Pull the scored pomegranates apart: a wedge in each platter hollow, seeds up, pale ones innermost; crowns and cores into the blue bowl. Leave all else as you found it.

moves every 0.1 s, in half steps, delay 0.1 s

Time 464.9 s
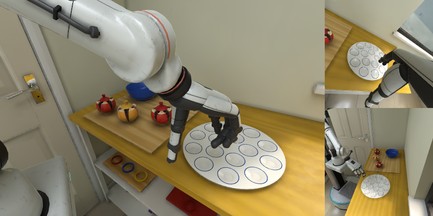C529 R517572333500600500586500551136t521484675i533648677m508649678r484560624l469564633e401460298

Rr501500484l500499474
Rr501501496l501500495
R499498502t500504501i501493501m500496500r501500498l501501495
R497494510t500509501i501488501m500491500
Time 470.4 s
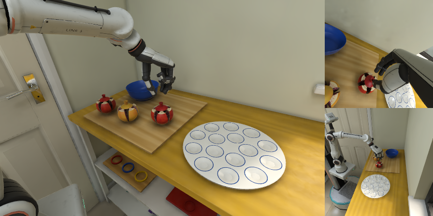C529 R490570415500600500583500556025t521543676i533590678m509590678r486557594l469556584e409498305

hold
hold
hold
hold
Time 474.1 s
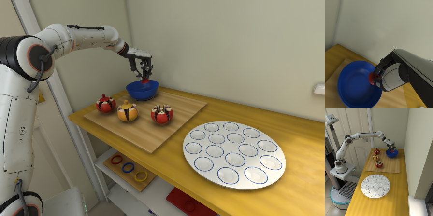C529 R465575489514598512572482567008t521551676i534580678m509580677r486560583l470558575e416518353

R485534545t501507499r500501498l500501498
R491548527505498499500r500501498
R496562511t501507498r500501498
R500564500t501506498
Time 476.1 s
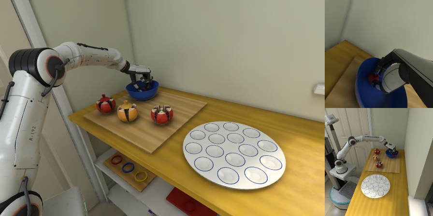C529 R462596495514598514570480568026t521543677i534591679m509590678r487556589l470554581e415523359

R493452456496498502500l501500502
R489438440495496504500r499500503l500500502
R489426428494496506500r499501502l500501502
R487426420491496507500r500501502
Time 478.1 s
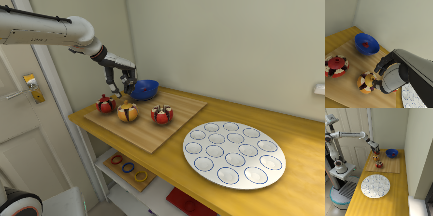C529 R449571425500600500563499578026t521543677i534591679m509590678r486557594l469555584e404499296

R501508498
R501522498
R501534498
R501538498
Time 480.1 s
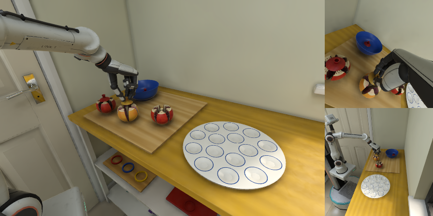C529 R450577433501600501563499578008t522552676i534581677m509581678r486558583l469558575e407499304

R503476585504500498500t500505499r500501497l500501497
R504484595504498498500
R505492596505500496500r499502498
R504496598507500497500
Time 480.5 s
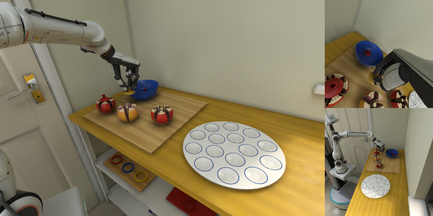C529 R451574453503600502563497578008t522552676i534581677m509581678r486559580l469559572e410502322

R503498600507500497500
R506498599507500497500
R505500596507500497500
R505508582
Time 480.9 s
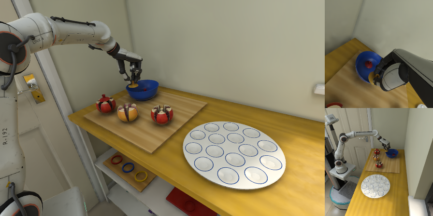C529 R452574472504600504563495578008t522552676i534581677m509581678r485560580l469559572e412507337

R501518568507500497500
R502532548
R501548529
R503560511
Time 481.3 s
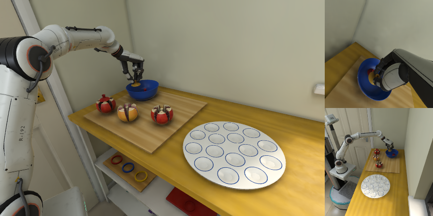C529 R452581486505600506563492577008t522552676i534581677m509581678r485560580l469559572e414517352

R500566500
R500556496
R499542497
R499524497
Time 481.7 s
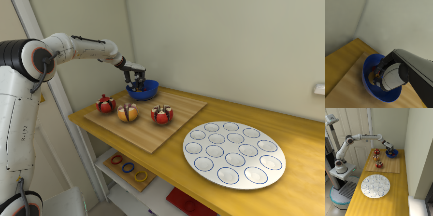C529 R453593487505600506563492577008t522552676i534581677m509581678r485560580l469559572e414517353

R499514497t500504499r500501499
R500504496t500501500i500499500m500499500
R499502497t500499500i500501500m500501500r500499500
Rt500499500i500502500m500502500r500499500
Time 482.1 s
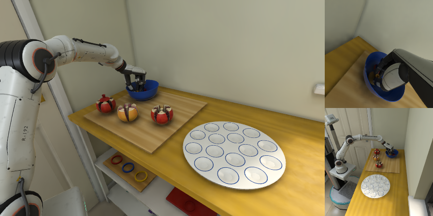C529 R452596487505600507563491577009t522551676i534581677m509581678r486560579l469559572e414518353

Rt500498500i500502500m500502500
Rt500498500i500503500m500503500
Rt500494500i500506500m500507500r500500502l500499502
Rr500499506
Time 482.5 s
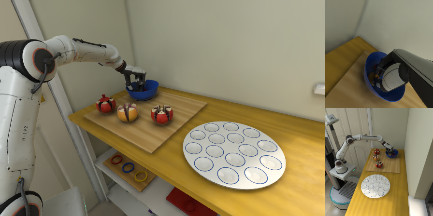C529 R452597487505600507563491577015t522548676i534585677m509585678r486559580l469559572e414518353

Rt500496500r500499505l501497507
Rt500498500i500502501r500498509l501499504
R499496497l502497505
Rr500499506l501498504
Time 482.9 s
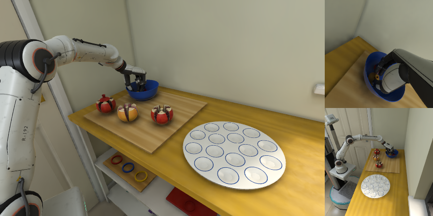C529 R452597487505600507563491577025t521543676i534590678m509590678r486557590l470556579e414518353

Rl501498504
Rr500501502
Rl500501502
R499490497r500500501
R499478497l500501502
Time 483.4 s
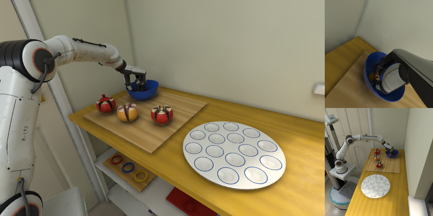C529 R452596487505600507563491577026t521543676i534590678m509590678r486557593l470554583e414518353

R499458497
R497438493
R488424486499496502500
R474416473497494501500
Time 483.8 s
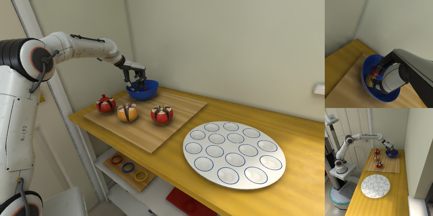C529 R452586486505600507562491578026t521543676i534590678m509590678r486557594l470555585e414516350

R459426455497490501500
R443444440496488502500
R433464429495486504500
R428480422493484503500
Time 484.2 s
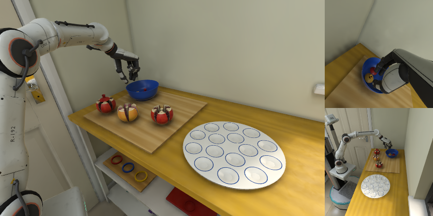C529 R442572476504600505556493582026t521543676i534590678m509590678r486557594l470555585e410508338

R425490418493484503500
R423498419493484503500
R427500424493486503500
R434500430495486504500
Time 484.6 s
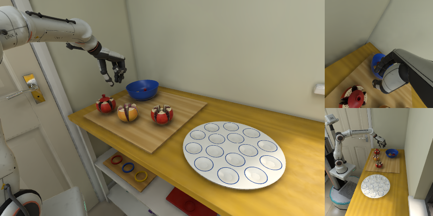C529 R426571459502600503546497588026t521543676i534590678m509590678r486557594l470555585e406501321

R449500444495488504500
R469500463
R482502480496496502500
hold
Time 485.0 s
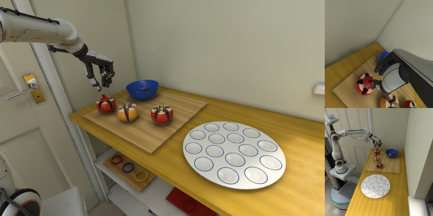C529 R416570450501600501541498591026t521543676i534590678m509590678r486557594l470555585e405500313

R499500497
hold
hold
hold
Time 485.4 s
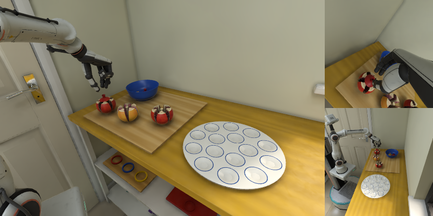C529 R415571449500600500540500592026t521543676i534590678m509590678r486557594l470555585e405500313

hold
R501500498
hold
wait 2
R501508498
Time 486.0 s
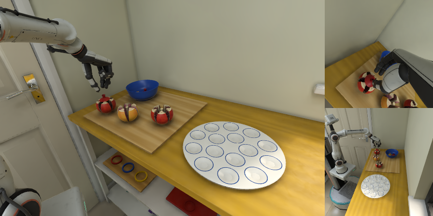C529 R416571449500600500540500592026t521543676i534590678m509590678r486557594l470555585e405500313

R501522498
R502536497
R500540496
R499532497
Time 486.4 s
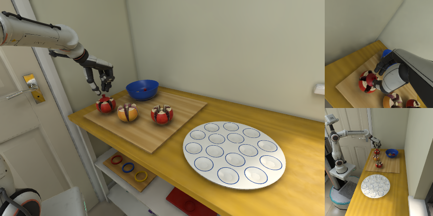C529 R416577449500600500540500592026t521543676i534590678m509590678r486557594l470555585e405500313

R499520497t500502500i500496500m500497500
R501510498t500508500i500494500m500495500
R501504498t500506500i500494500m500494500
R501502498i500494500m500494500
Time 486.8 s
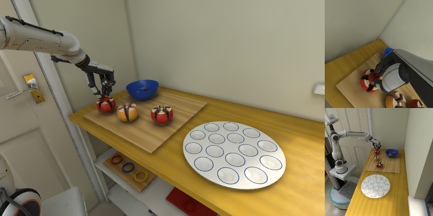C529 R416581449500600500540500592015t521549676i534585678m509585678r486557594l470555585e405500314

Rt500504500m500495500
Rt500503499i500498499m499498499r500500499l500500499
Rt500506498i499498498m499498498r500500496l501500496
Ri499498499
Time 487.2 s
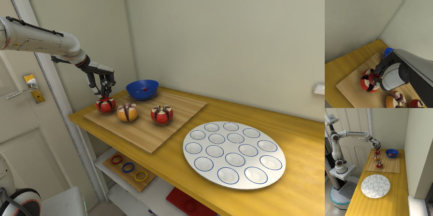C529 R416582449500600500540500592009t522551676i534581678m509582678r486557592l470555583e405500314

Rt500504499r500500496l501501496
R501496498i500497500r500500496l501501496
R508492502r500500496
R516486508r500501496l500501497
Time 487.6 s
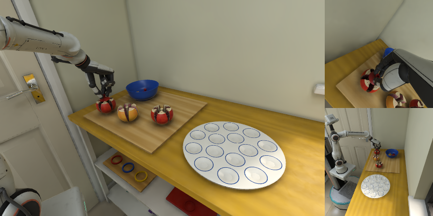C529 R416581449500600500540500592009t521551676i534581678m508582677r486557587l470556578e405500314

R531480518
R545474529503500499500
R561472539r499502498l500501499
R571474545504500498500t500504499m500498500
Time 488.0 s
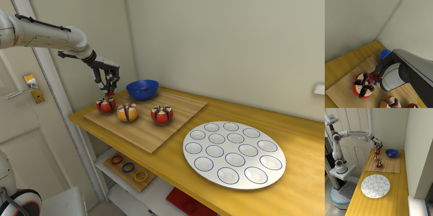C529 R424577454500600501540499592009t521551676i534580678m508582677r486558585l470557576e406501318

R580484550505500499500t500505499r499502498l500501498
R583492552505500499500t501506499i499497499m500497499r500501497
R583496552505502499500r500501497l500501498
R583498552507502497500i499496499m500496499r500502498
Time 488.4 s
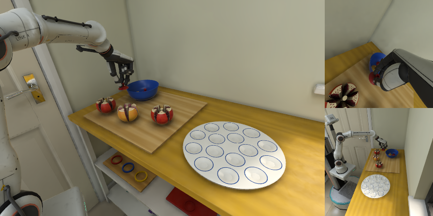C529 R441574466501600503540497592008t521552676i534580678m509582678r486560582l469559574e411504328

R583498552507500497500t500506498r500502498l500500499
R581500551507500497500
R571506545
R556516536507500497500
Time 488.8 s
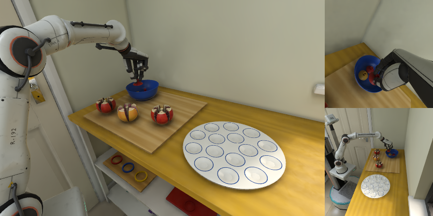C529 R459574477502600505540494592007t521552676i533580678m509581678r486561580l469559573e418510341

R538534525
R524550514
R510562506
R501564498
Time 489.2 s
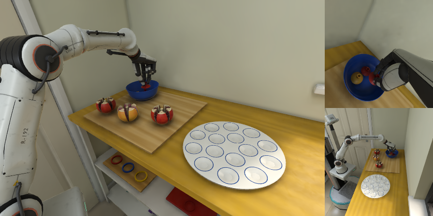C529 R467585483503600507539492592007t521552676i533580678m509581678r486561580l469559573e422516348

R498558496
R498542496t501504499i500498499m500498499r499500500
R499524497r499499501l501500501
R499512497t500503499r500499501
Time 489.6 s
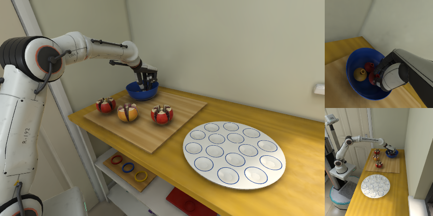C529 R467595483503600508540492591008t521552676i534580678m509581678r485561580l469559573e423516349

R499504497t500501500i500499500m500499500
R499502497t499500500i499500500m500501500r500501499l500500499
Rt500499500i499501500r500501499
Rt500498500i500502500m500502500
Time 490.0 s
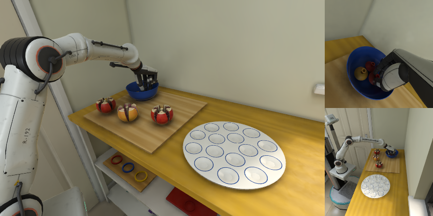C529 R467596483504600508540491591010t521550676i534580678m509582678r486561580l468559573e423516349

R499498497t500498500i500503500m500503500
Rt500495500i500508500m500507500r500499502l501499502
Rt500494500i500508500m500507500r500498506l500499502
Rr500498505l501498507
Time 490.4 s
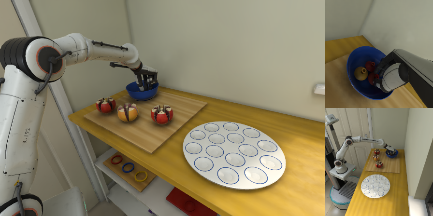C529 R467597483504600508540491591019t521546676i533587678m509587678r486560581l469558574e423516349

Rr500496506l501499505
R499492497t501499500r500497505
R499482497r500498505l500500502
R499468495l500500502
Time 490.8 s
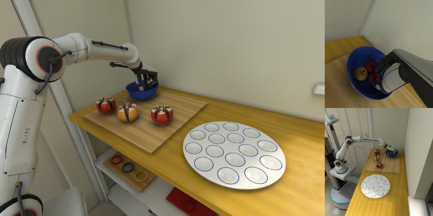C529 R467596483503600508540491591026t521543676i534590678m509591678r486556589l469557579e423516349

R503452488500498500500r500500503l500500502
R509440473500496500500t500505500i500495500m500494500r500501503l501499504
R514434457497492501500t500509500
R519438441497488501500t500504500i500495500m500494500
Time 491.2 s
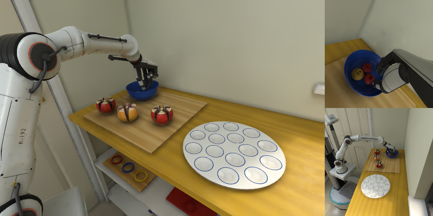C529 R469584477503600507537492593018t522547677i534586678m509586678r486557593l469556584e422513344

R526448425497486501500t500504500i500495500m500495500
R530464411496484502500t500501499i500498499m500498499
R532476407496484502500t500506499i500497499m500497499r500501497l501500498
R533488406495484501500t500502500i500498500r499500500l501500500
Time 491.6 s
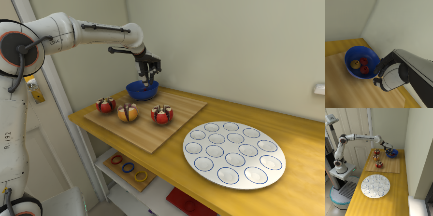C529 R475575460502600506526493596009t522552676i534582677m509582678r486557593l470556584e422506331

R532494403495482501500t500501500i500499500r499500500
R533498401493482503500t500504499i499497499m500497499r500501497l500500497
R534498399493484503500t500499500i500501500m500501500r500500501l500500501
R533500401495484501500t500502500i500499500m500499500r501500500l500499500
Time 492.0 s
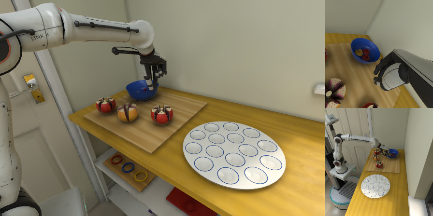C529 R481575442501600504515496599003t522555675i533580677m509579677r486558591l470556582e421503323

R533500401495484501500t499500501i501499501m500497501r500500503l500499502
R531500409495484501500t500502501i500497501r500500501
R528500419495486501500t500503500i500496500m500496500
R521500438495490501500t500504500i500494500m500496500
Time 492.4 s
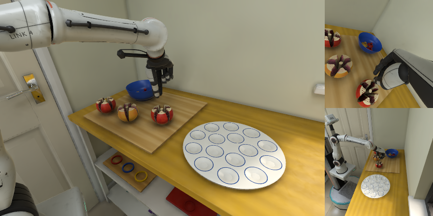C529 R488575422501600502503498600001t521555677i534579678m509577678r486557594l469555584e420501314

R516500458496494502500t500501500i500499500m500499500
R510500476496496502500t500504499i499498499m500498499r500500498l501501499
Rt500507498i499497499m500497499r500500496l501501496
Rm500496499r500500496l501501496
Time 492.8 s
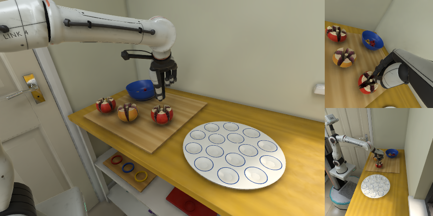C529 R491575414500600501499499600000t522559676i533575678m509574677r486557593l470556584e420501312

R499498497t500503499i500498499m500498499r500500496l501501496
Rt500502499i500499499m500499499r500500496l501501497
Ri500499500r500501496l500501497
R499500497
